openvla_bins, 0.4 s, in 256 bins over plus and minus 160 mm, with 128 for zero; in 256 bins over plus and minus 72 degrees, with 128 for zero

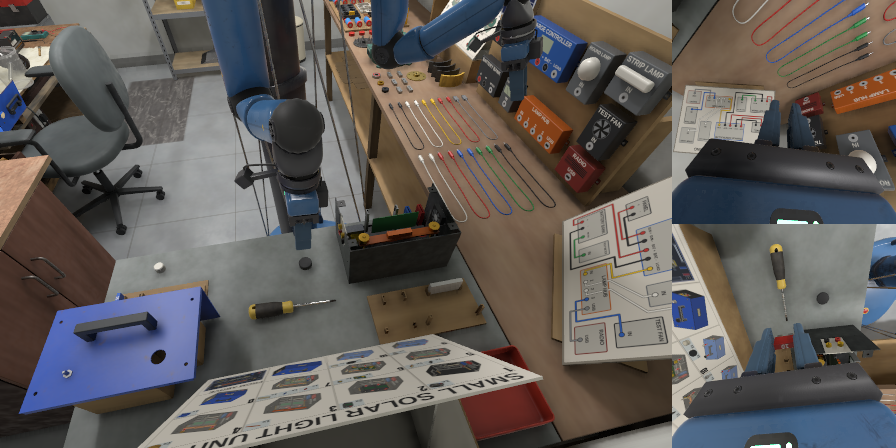R -65 23 622, -4 73 68, -21 -67 71, 28. L 443 -318 797, 33 75 58, 53 -65 54, 16. Base. Camera 726, -1 -64 -76

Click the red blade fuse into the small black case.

195 107 170 131 130 128 0 128 128 128 128 128 128 42 128 128 128
